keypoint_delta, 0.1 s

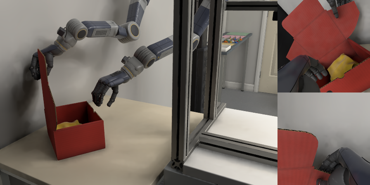R -394 304 1052, -15 92 -37, -99 -13 7, 14, tips 15 32 124, 21 61 125, 4 62 125, -12 62 122, -29 64 109. L -146 395 994, -30 94 -15, 84 34 43, 36, tips 15 -21 124, 21 -72 125, 4 -72 125, -13 -73 122, -28 -75 109. Base. Camera 549, -1 34 94, 100 3 0

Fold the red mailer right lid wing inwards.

R500500500496500500505501500t501502500i500500500m500500500r500500500l500498500 L486505494495499498503501502t500501500i500500500m500500500r500500500l500500500 B500500500
